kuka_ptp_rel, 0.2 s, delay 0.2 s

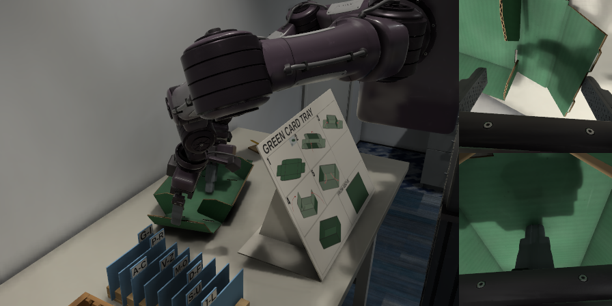R joints 80 14 -114 71 -42 15 51, 500 40 18, -8 42 -91, -98 -19 -1, 0. L joints 94 66 -119 117 -44 -15 -30, 459 227 93, 32 -21 -92, -23 93 -29, 110. Torso joints 773. Base. Camera -31 957 614, 41 -81 -42, -89 -45 -1

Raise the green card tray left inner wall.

R: PTP_REL {A1 -0.15, A2 -0.15, A3 -0.06, A4 -0.19, A5 0.08, A6 -0.05, A7 -0.03}
L: PTP_REL {A1 1.99, A2 -6.14, A3 1.06, A4 0.06, A5 -2.40, A6 -0.21, A7 7.03}
SET_torso({t1 1.5})
